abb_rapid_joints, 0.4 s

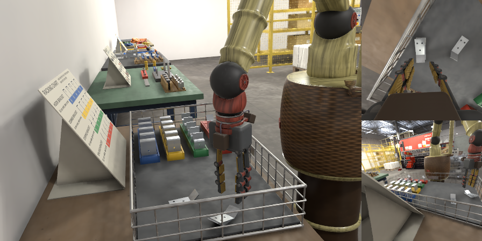R joints -60 33 36 76 -1 36 -1, 337 532 90, 0 -3 -100, 88 -47 1, 47. Torso joints 289. Base. Camera 264 1210 500, 26 -91 -31, -97 -25 -6
MoveAbsJ [-60.2,33.2,36.2,75.9,-1.1,36.2,-0.7], vmax, fine, tool0;
g_MoveTo 47.3;
Set_torso [289.1];
Set_base [0.0,0.0,0.0];

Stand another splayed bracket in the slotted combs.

MoveAbsJ [-60.6,33.2,36.3,75.7,-1.0,35.4,0.5], vmax, fine, tool0;
Set_base [-0.1,0.1,0.0];
